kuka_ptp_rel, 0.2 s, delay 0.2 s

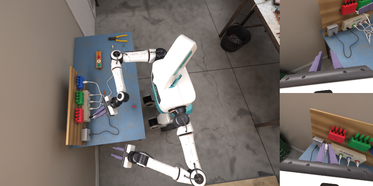R joints 96 10 -89 101 -142 82 84, 585 70 974, 84 17 -51, 20 -98 0, 12. L joints 85 90 -85 123 -101 40 15, 512 324 895, 70 -31 -64, -40 -92 0, 34. Torso joints 239. Base. Camera 317 332 1949, -6 -34 -94, -97 22 -2

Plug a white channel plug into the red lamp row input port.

R: PTP_REL {A1 0.17, A2 -3.14, A3 0.69, A4 -7.56, A5 2.56, A6 2.69, A7 -0.13}
R: GRIP(0.0)
